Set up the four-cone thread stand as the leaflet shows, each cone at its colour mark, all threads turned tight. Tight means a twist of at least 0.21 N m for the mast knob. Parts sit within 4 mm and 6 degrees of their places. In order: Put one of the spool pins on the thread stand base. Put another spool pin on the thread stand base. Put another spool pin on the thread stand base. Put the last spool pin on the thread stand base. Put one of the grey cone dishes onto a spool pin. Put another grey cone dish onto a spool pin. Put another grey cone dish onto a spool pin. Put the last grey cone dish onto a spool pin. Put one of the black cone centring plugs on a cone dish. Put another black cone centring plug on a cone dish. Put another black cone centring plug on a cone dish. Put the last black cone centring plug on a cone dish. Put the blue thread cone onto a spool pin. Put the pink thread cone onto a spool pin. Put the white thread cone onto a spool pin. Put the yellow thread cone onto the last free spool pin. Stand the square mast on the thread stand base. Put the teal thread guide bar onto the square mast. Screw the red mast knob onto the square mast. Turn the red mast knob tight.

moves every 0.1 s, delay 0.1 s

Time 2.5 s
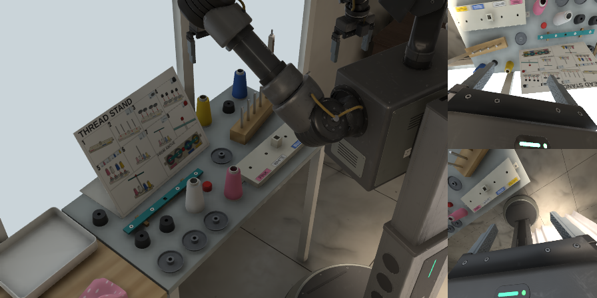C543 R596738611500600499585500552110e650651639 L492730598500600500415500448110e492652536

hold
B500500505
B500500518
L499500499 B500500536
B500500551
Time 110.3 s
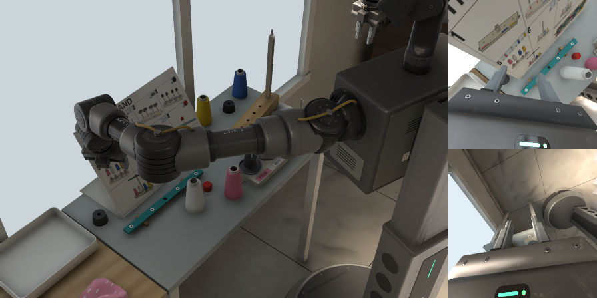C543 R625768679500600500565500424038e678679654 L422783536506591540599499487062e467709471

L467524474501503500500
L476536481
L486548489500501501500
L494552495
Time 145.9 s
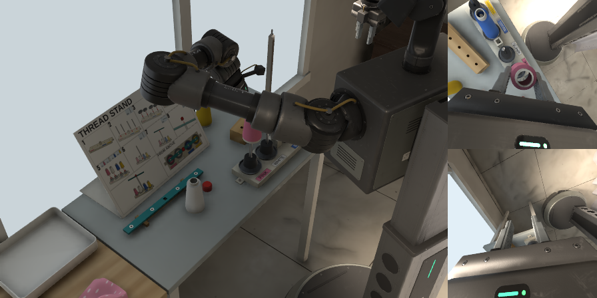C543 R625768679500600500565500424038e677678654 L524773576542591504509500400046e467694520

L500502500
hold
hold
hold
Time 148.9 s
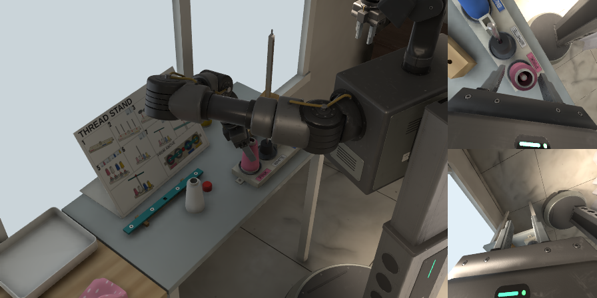C543 R625768679500600500565500424038e677679654 L524805576542591504509500400070e466713526

R500498500e500499501 L500497500e500497500
R500491500e500493501 L500491500e500491500
R500483500e500484500 L500483500e500483500
R500476499e500477499 L500476499e500477499
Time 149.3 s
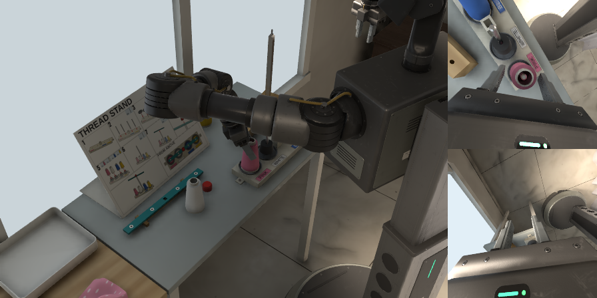C543 R624766680500600500565500424038e678678654 L524803576542591504509500400070e466711526

R500472499e500475499 L501472499e500475499
R500474500e500476500 L501474499e500476499
R501477500e500477500 L500476500e500477500
R501479500e500478500 L500479501e500478500
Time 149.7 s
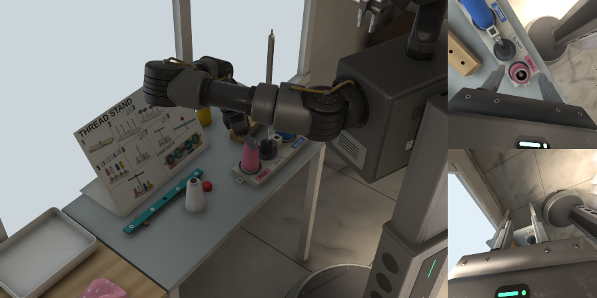C543 R624755679500600500565500424038e678668654 L524792576542591504509500400070e466702526

R500483500e500481501 L500483501e500481501
R500490500e499488502 L500491500e500488502
hold
hold
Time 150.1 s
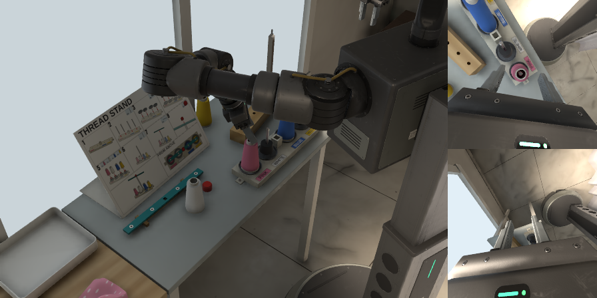C543 R625750679500600500565500424038e678661654 L524787576542591504509500400070e466695526

hold
hold
hold
L496500496500499501500
L490500491500498502500
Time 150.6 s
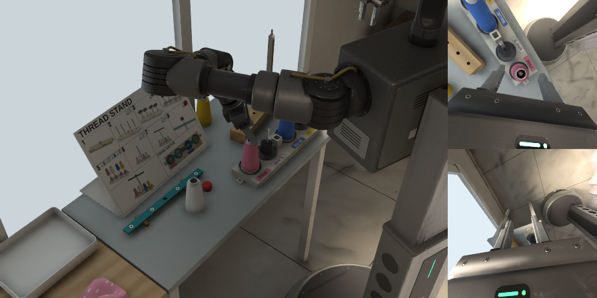C543 R625750679500600500565500424038e678661654 L524787576542591504509500400070e466695526

L480501482500496503500
L470502474499495505500
L462504467499494506500
L459504464499493507500
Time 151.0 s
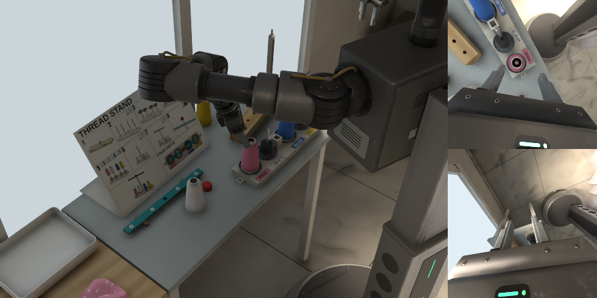C543 R625750680500600500565500424038e678661654 L519787572539592505513500401070e464694518

L457504463499492508500e496496453
R500500500 L457503463498492508500e498495455
L457504462497493508500e500497457
L457504463497493507500e502501458
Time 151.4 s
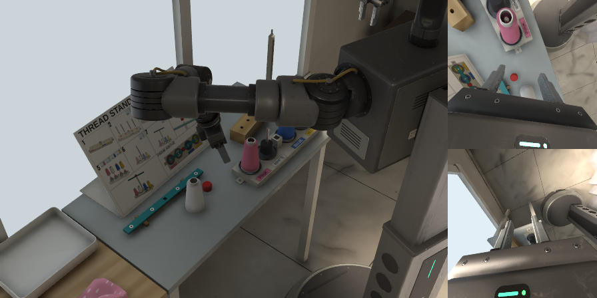C543 R625750679500600500565500424038e678661654 L500789556528596507524501403070e462693500

L460504466498493507500e503502460
L465503470498494506500e504504467
L476507478498496504500e504508479
L485510486499497503500
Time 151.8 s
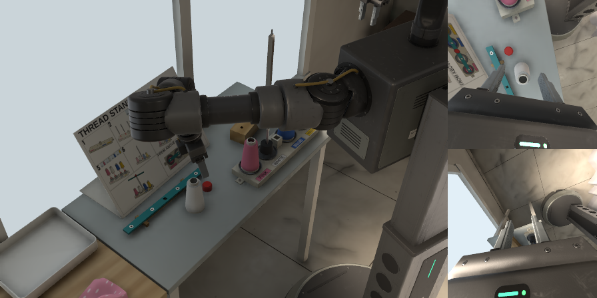C543 R624750679500600500565500424038e678661654 L484790542519598507533500405070e464694484

L493510494
L497507498
hold
L500502500
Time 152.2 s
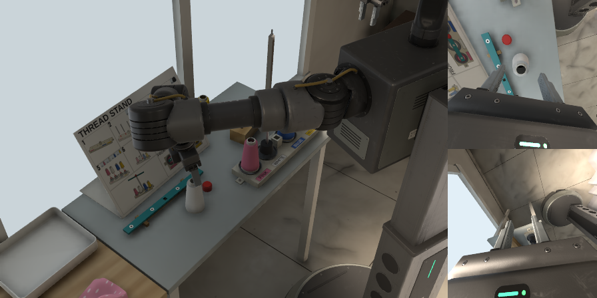C543 R625750680500600500565500424038e678661654 L480794538516598507535500406070e464696480

hold
hold
hold
L500505501
L500513502
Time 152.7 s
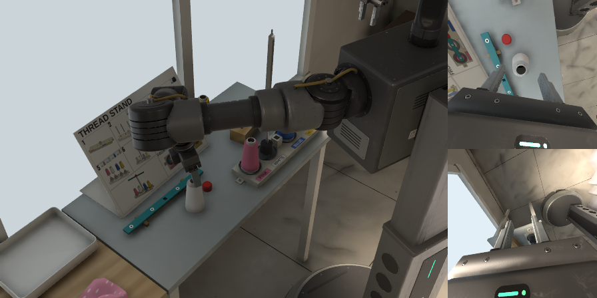C543 R625750679500600500565500424038e678661654 L480794538516598507535500406070e464696481

L500524501
L500530501
L500530501
L500525501500500500500
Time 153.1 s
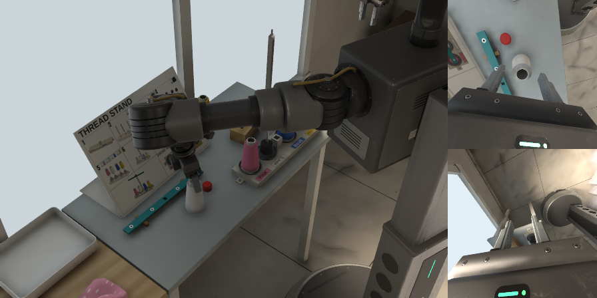C543 R625750679500600500565500424038e678661654 L480801539516598506535500406070e464699484

L500517500
L500510499500500500469
L500504500
hold
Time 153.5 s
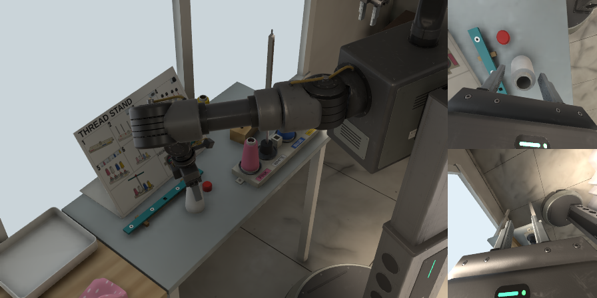C543 R625750680500600500565500424038e678661654 L480810539516598506535500406066e463702488

hold
hold
hold
L500498500
L500492500500500500490
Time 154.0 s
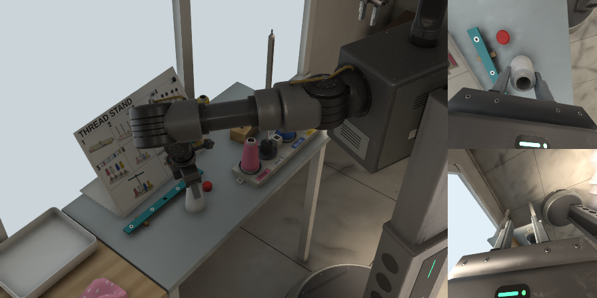C543 R625750679500600500565500424038e678661654 L480811539516598506535500406047e463703488

L501484500
L504471504500497500500
L509460508500494500500
L517457516500489500500e499483501
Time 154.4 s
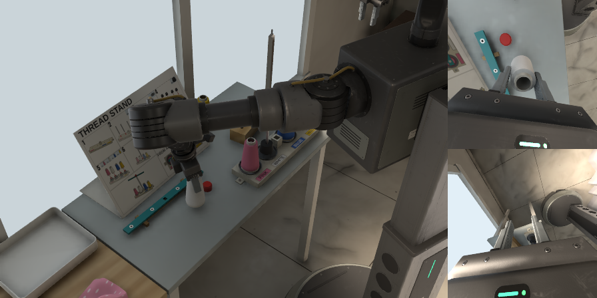C543 R624750679500600500565500424038e678661654 L481803540516598507537500407046e463700485

Re500498500 L525459524500484500500e498483512
Re500500500 L532461530500480500500e497483524
L535463533499478500500
L537464536500476499500
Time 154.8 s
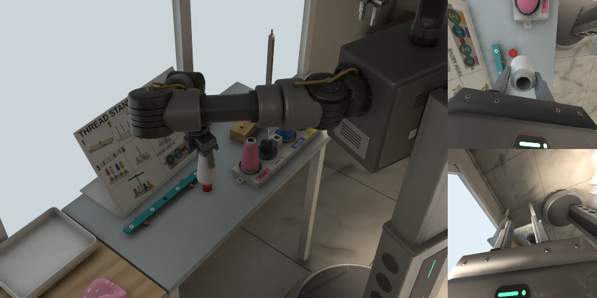C543 R625750679500600500565500424038e678661654 L489788548514599510554501416046e463694489

L538467536500475499500
L540471537500474499500
L541475539500473500500e508477564
L543481541500471500500e514477571
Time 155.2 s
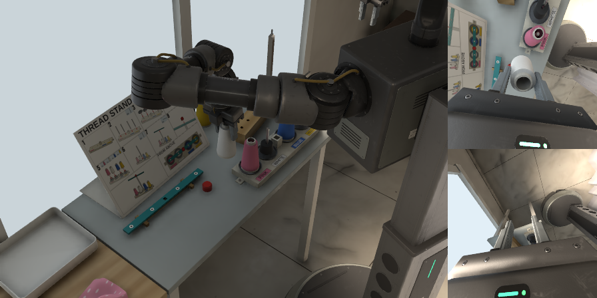C543 R625750679500600500565500424038e678661654 L506774564510598514581500442046e463687506

L544487542500470500500e522479576
L545494543500470499500e529485577
L544498541500471499500
L540501537500474500500
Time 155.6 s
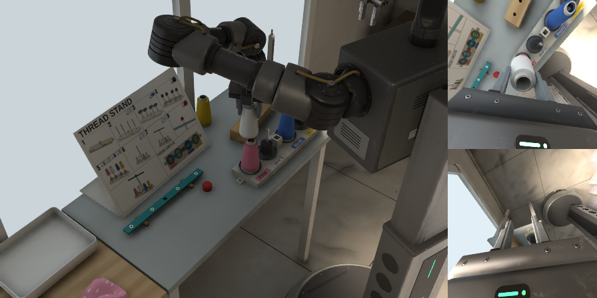C543 R625750680500600500565500424038e678661654 L521770579504599516597500474046e471679536

L533503531500477500500
L524507522501483500500
L515510514501489500500
L507510506
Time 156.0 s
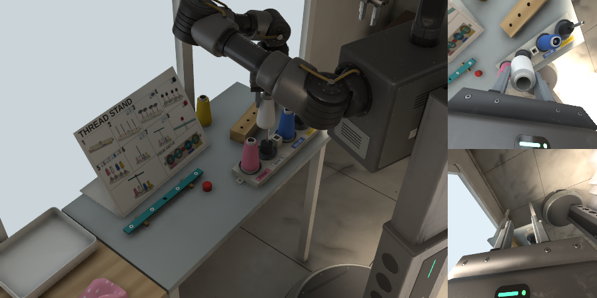C543 R625750680500600500565500424038e678661654 L535772592498599517600500507046e484678558

L502508502
hold
hold
hold
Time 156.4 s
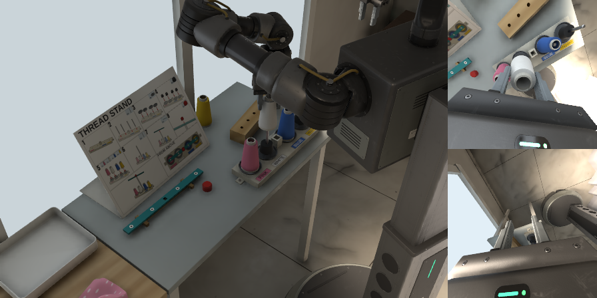C543 R624750679500600500565500424038e678661654 L536774593498598517600500509046e487681561

L501505499
L501511498
L501522498
L500529500
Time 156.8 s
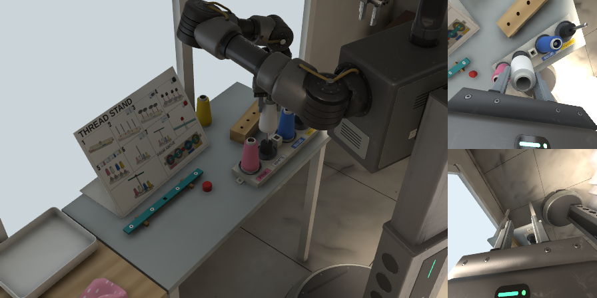C543 R625750679500600500565500424038e678661654 L537777593498598517600500509046e487683562

L500535500500499500500e502528505
L500535500e501528504
L500531499e500525502
L500526500
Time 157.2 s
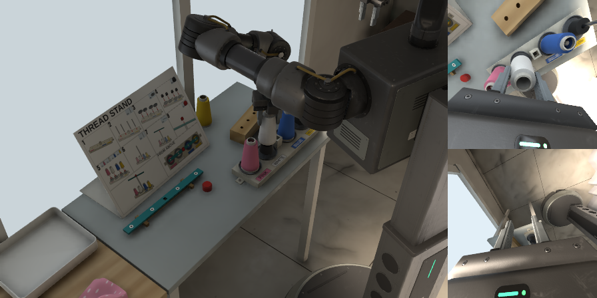C543 R625750680500600500565500424038e678661654 L537791593498599517600500510046e487693564

L500525499
L500523500
L500520500
L500515499
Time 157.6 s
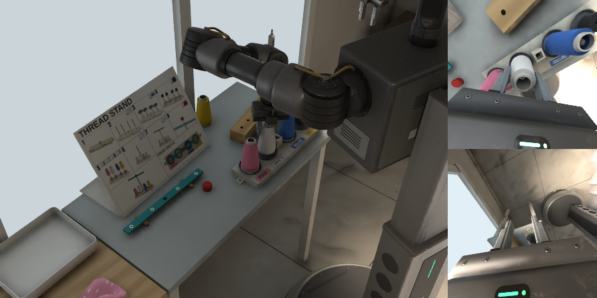C543 R625750679500600500565500424038e678661654 L537801593498599517600500510046e487702564

L500510500
L500507499
L500503500
hold
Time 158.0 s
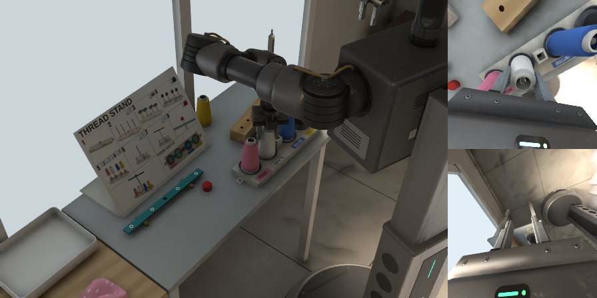C543 R625750679500600500565500424038e678661654 L537804593498598517600500510046e488706563

hold
L500503500500500500524
hold
hold
hold
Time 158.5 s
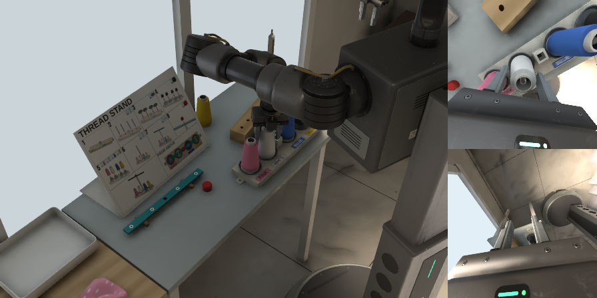C543 R625750679500600500565500424038e678661654 L537805593498598517600500510065e487707563

L500498500
L500493499
L500486500
L498476502500499500500
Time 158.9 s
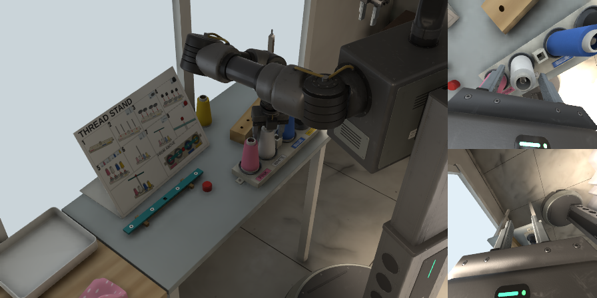C543 R625750680500600500565500424038e678661654 L537804593498598517600500510070e487706563

L495469505500497500500
L489471510501494500500
L483480515502491500500e494480496
L474490524503486501500
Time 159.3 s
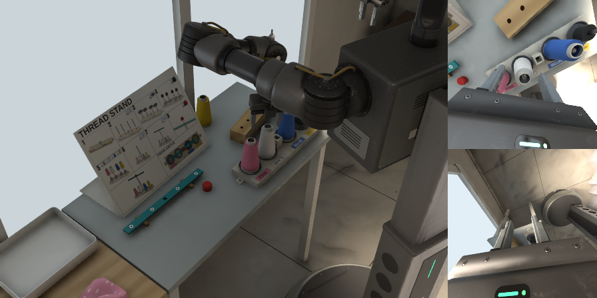C543 R625750680500600500565500424038e678661654 L534793596497598518599500515070e486698562

L466495531505481501500
L459499536505478502500
L457499538506476502500
L456499539506476503500
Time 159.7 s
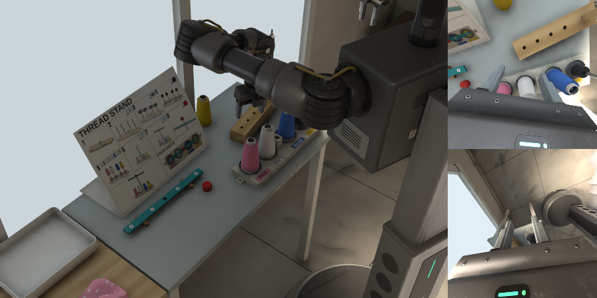C543 R625750679500600500565500424038e678661654 L520791608490597522592500540070e484695560

L456499539506476504500
L456499539505476504500e510501513
L456499538505476504500
L456499538504476505500
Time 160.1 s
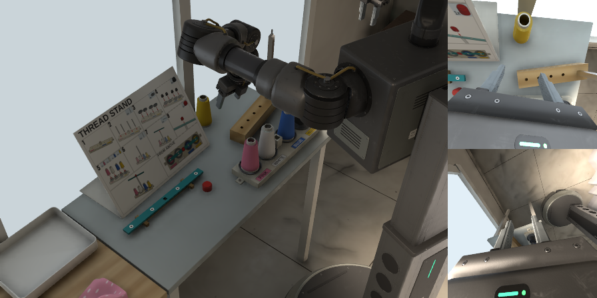C543 R625750679500600500565500424038e678661654 L505791622480595524576500565070e486696563

L458499536504477505500
L463499532503480505500
L471500525503483504500
L480504518502488504500
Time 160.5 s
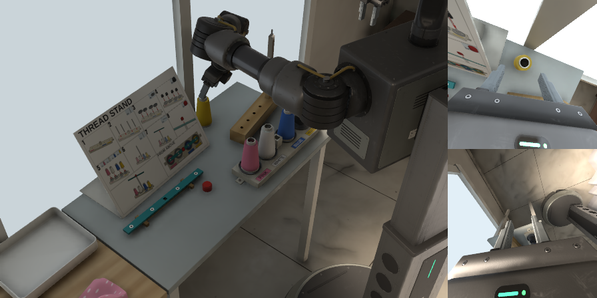C543 R625750680500600500565500424038e678661654 L487791637466592519550500587070e494699570

L487508511501493503500
L494510505
L498508502501499501500
hold
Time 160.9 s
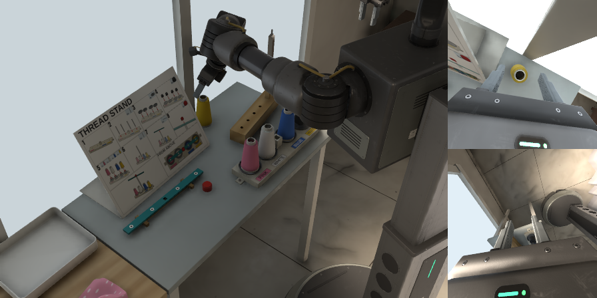C543 R625750680500600500565500424038e678661654 L482793641462591517542501591070e500703575

hold
hold
L500506499
L500514498
L500524498
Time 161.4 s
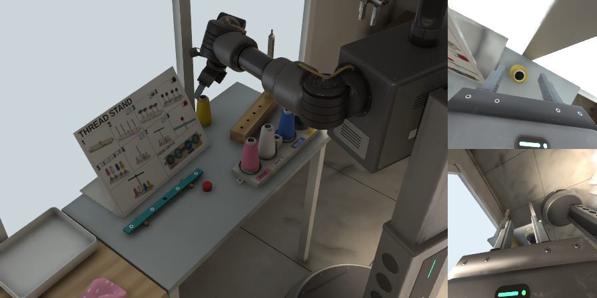C543 R625750679500600500565500424038e678661654 L482794641461591518541500591070e500704575

L500530499
L501531499
L501526500
L501517500
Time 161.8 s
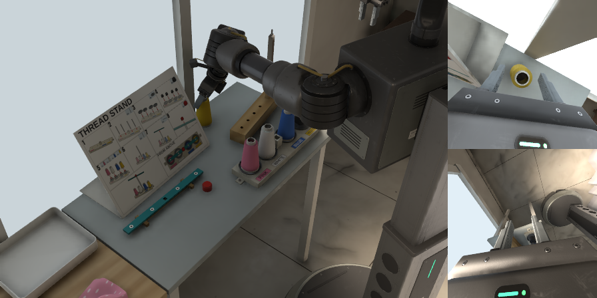C543 R625750679500600500565500424038e678661654 L482804640461591517541500591070e503712576

L500510500
hold
hold
hold
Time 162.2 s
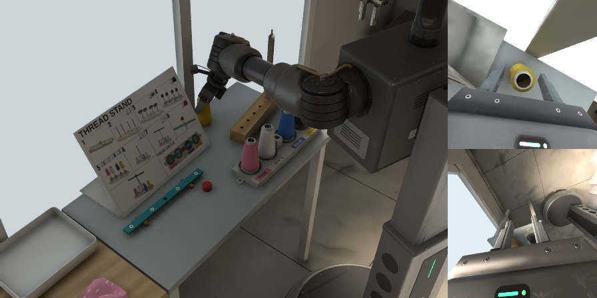C543 R625750680500600500565500424038e678661654 L482810641461591518541500591070e505716576

L500500500500500500469
hold
hold
hold
hold
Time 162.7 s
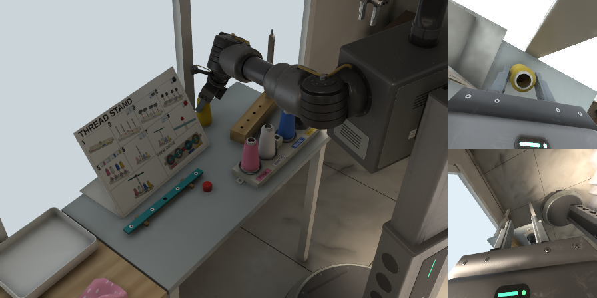C543 R625750680500600500565500424038e678661654 L482810641461591518541500591047e505716576

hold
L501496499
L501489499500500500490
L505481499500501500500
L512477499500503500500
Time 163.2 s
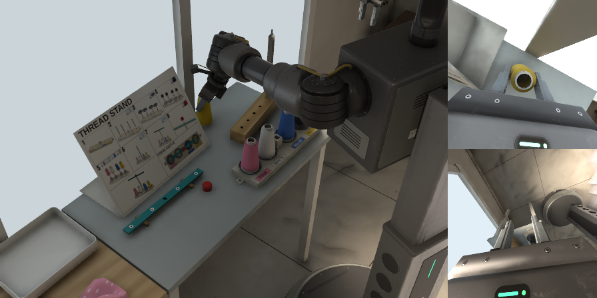C543 R625750680500600500565500424038e678661654 L482809641461591518541500591047e504714576

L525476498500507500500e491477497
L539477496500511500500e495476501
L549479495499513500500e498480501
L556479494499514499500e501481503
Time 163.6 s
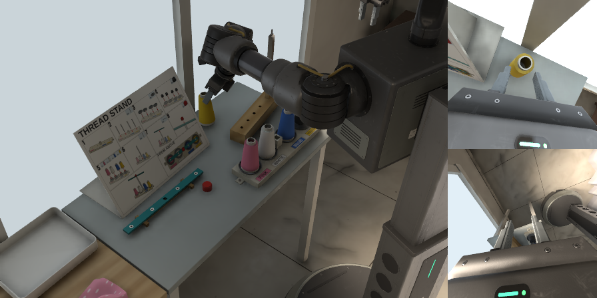C543 R624750679500600500565500424038e678661654 L491800640463590521549500587047e500706575

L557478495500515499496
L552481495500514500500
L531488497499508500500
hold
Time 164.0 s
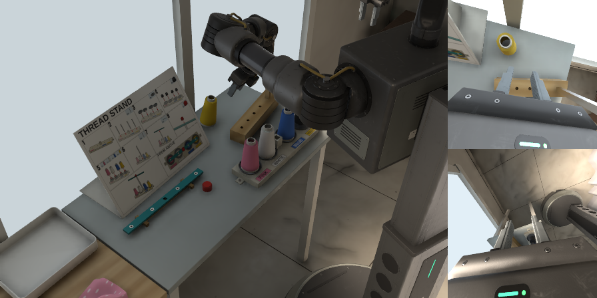C543 R625750680500600500565500424038e678661654 L513791638468590528565500576039e502699577

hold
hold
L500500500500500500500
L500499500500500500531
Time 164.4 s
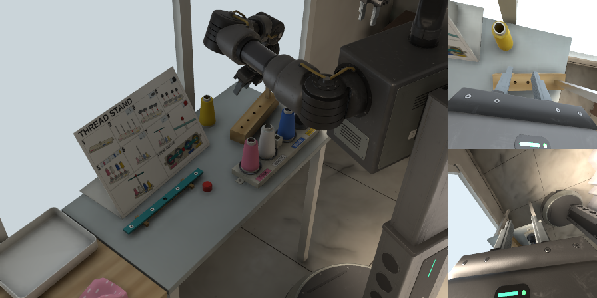C543 R624750680500600500565500424038e678661654 L516790637469591528567500574039e503698577

L497499500500499499500
L490500500499497498500
L479501501497494496500
L468501502495492494500
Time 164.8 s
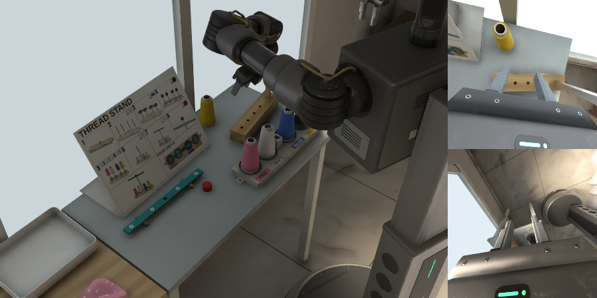C543 R625750679500600500565500424038e678661654 L515790638469591528566500575052e502698577

L458501502494489492500
L450501503493486491500
L451500503494486490500
L458500503495488491500
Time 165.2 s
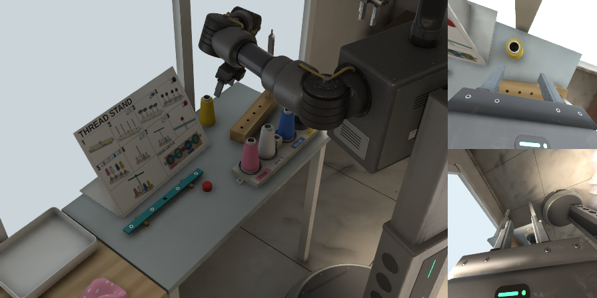C543 R625750679500600500565500424038e678661654 L499791638475596515554500584070e500699575

L470503502497491494500
L481508501498494496500
L490510501
L495508501
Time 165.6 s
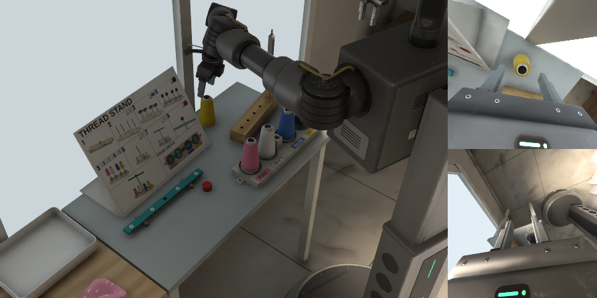C543 R625750680500600500565500424038e678661654 L486792639483598508543500590070e503703577

hold
L500502499
hold
hold
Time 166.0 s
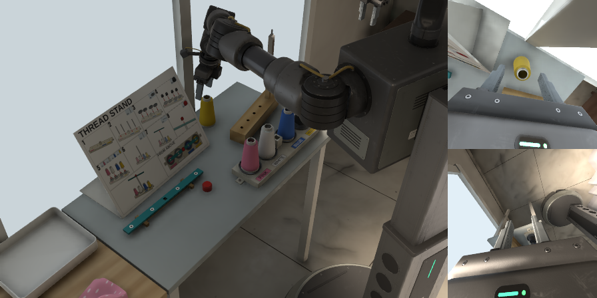C543 R625750680500600500565500424038e678661654 L484795640484598507542500591070e504705578

hold
L502505500
L504512500
L505523500
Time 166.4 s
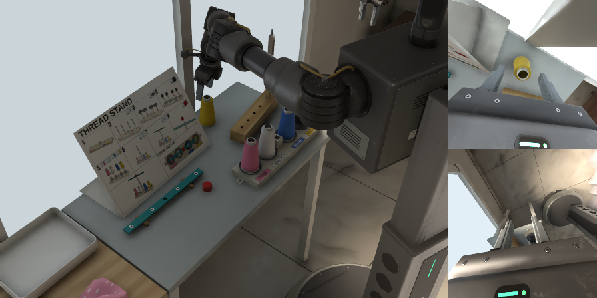C543 R625750679500600500565500424038e678661654 L485796639484598507542500591070e504705578

L504530501
L502532500
L501526501
L500517500
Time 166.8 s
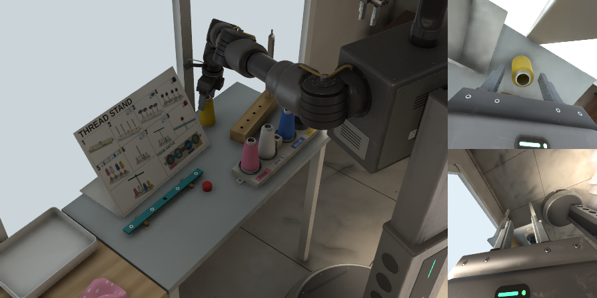C543 R625750680500600500565500424038e678661654 L486807640484599507542500591070e509713580

L500509500
L500504499
hold
L500500500
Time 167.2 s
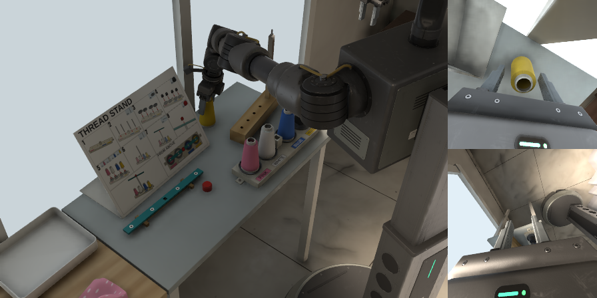C543 R625750679500600500565500424038e678661654 L486811640484598507542500591070e512717580

L499499500500500500469
hold
L500500500
hold
